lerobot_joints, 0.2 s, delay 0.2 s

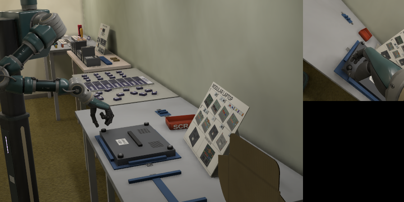R joints -60 -1 38 134 41 -44 -15, 154 -345 73, 2 -1 -100, 96 -29 3, 30, tips 15 24 124, 24 69 125, 6 69 125, -10 40 66, -22 39 59. Torso joints 812. Base. Camera -959 -1834 704, 67 69 -28, 71 -70 -4
{"j1.pos": -60.2, "j2.pos": -1.3, "j3.pos": 38.1, "j4.pos": 134.4, "j5.pos": 41.0, "j6.pos": -43.9, "j7.pos": -15.0, "grip.pos": 32, "thumb_x.pos": 15.3, "thumb_y.pos": 24.0, "thumb_z.pos": 124.2, "index_x.pos": 24.0, "index_y.pos": 69.5, "index_z.pos": 125.2, "middle_x.pos": 5.9, "middle_y.pos": 69.4, "middle_z.pos": 125.0, "ring_x.pos": -9.8, "ring_y.pos": 40.2, "ring_z.pos": 66.2, "little_x.pos": -21.7, "little_y.pos": 39.3, "little_z.pos": 59.0, "t1.pos": 811.8, "forward.pos": 0.0, "left.pos": 0.0, "turn_left.pos": 0.0}

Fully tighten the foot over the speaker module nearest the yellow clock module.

{"j1.pos": -63.1, "j2.pos": -1.7, "j3.pos": 40.3, "j4.pos": 140.3, "j5.pos": 41.8, "j6.pos": -46.8, "j7.pos": -12.1, "grip.pos": 63, "thumb_x.pos": 15.3, "thumb_y.pos": 9.1, "thumb_z.pos": 124.3, "index_x.pos": 24.0, "index_y.pos": 84.6, "index_z.pos": 125.2, "middle_x.pos": 5.9, "middle_y.pos": 84.5, "middle_z.pos": 125.0, "ring_x.pos": -9.9, "ring_y.pos": 40.3, "ring_z.pos": 65.5, "little_x.pos": -21.6, "little_y.pos": 39.4, "little_z.pos": 59.5, "t1.pos": 811.6, "forward.pos": 0.0, "left.pos": 0.0, "turn_left.pos": 0.0}
